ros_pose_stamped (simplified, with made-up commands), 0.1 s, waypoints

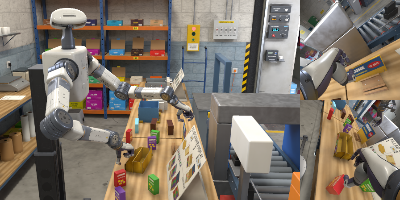R 356 -196 123, 6 9 -99, 55 83 10, 39, tips 15 9 115, 15 84 116, 6 44 74, -10 40 66, -21 39 60. L 715 169 203, 9 1 -100, -99 -5 -9, 13, tips 17 -27 106, 17 -67 108, 7 -44 74, -10 -41 66, -22 -39 60. Base. Camera 500 -1611 890, -1 96 -29, 100 1 1
right_pose: {position: {x: 0.3560, y: -0.1960, z: 0.1227}, orientation: {x: 0.289, y: 0.956, z: 0.050, w: 0.015}}
right_gripper: {position: 0.0395}
right_thumb: {thumb_x: 0.0151, thumb_y: 0.0092, thumb_z: 0.1151}
right_index: {index_x: 0.0153, index_y: 0.0836, index_z: 0.1158}
right_middle: {middle_x: 0.0061, middle_y: 0.0437, middle_z: 0.0744}
right_ring: {ring_x: -0.0099, ring_y: 0.0400, ring_z: 0.0662}
right_little: {little_x: -0.0215, little_y: 0.0391, little_z: 0.0597}
left_pose: {position: {x: 0.7148, y: 0.1688, z: 0.2026}, orientation: {x: -0.725, y: 0.687, z: -0.029, w: 0.033}}
left_gripper: {position: 0.0133}
left_thumb: {thumb_x: 0.0173, thumb_y: -0.0270, thumb_z: 0.1065}
left_index: {index_x: 0.0174, index_y: -0.0668, index_z: 0.1075}
left_middle: {middle_x: 0.0066, middle_y: -0.0439, middle_z: 0.0744}
left_ring: {ring_x: -0.0098, ring_y: -0.0406, ring_z: 0.0656}
left_little: {little_x: -0.0215, little_y: -0.0390, little_z: 0.0597}
base: {forward: 0.0000, left: 0.0000, turn_left: 0.000}

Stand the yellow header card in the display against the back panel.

right_pose: {position: {x: 0.3561, y: -0.1960, z: 0.1227}, orientation: {x: 0.289, y: 0.956, z: 0.049, w: 0.013}}
right_gripper: {position: 0.0381}
right_thumb: {thumb_x: 0.0152, thumb_y: 0.0093, thumb_z: 0.1151}
right_index: {index_x: 0.0152, index_y: 0.0837, index_z: 0.1158}
right_middle: {middle_x: 0.0065, middle_y: 0.0437, middle_z: 0.0747}
right_ring: {ring_x: -0.0103, ring_y: 0.0401, ring_z: 0.0665}
right_little: {little_x: -0.0219, little_y: 0.0391, little_z: 0.0596}
left_pose: {position: {x: 0.7148, y: 0.1688, z: 0.1951}, orientation: {x: -0.725, y: 0.687, z: -0.030, w: 0.035}}
left_gripper: {position: 0.0067}
left_thumb: {thumb_x: 0.0173, thumb_y: -0.0320, thumb_z: 0.1065}
left_index: {index_x: 0.0174, index_y: -0.0619, index_z: 0.1075}
left_middle: {middle_x: 0.0066, middle_y: -0.0439, middle_z: 0.0746}
left_ring: {ring_x: -0.0098, ring_y: -0.0406, ring_z: 0.0657}
left_little: {little_x: -0.0209, little_y: -0.0396, little_z: 0.0592}
base: {forward: 0.0003, left: 0.0003, turn_left: 0.000}
